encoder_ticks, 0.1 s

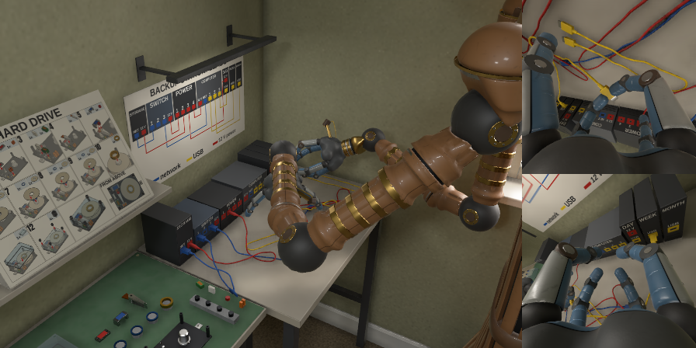R joints 69 -11 -51 115 36 -58 124, 715 -220 157, 85 32 -41, -34 -27 -90, 42, tips 0 -31 179, 32 0 179, 0 31 179, -31 0 179. L joints 36 48 -89 98 50 -74 5, 659 -34 86, 16 -35 -92, -55 74 -38, 10, tips 0 15 162, 117 0 177, 0 -15 162, -119 0 176. Torso joints 456. Base. Camera -11 1209 1011, 45 -74 -49, -85 -52 0
2832,1922,1463,3352,2459,1390,3464,42,0,-31,179,32,0,179,0,31,179,-31,0,179,2461,2589,1034,3165,2620,1210,2102,10,0,15,162,117,0,177,0,-15,162,-119,0,176,456,0,0,2048

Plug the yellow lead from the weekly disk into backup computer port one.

2838,1896,1483,3338,2555,1357,3478,42,0,-31,179,32,0,179,0,31,179,-31,0,178,2580,2556,974,3203,2641,1358,1979,0,0,2,152,116,0,177,0,6,145,-116,0,176,457,0,0,2048
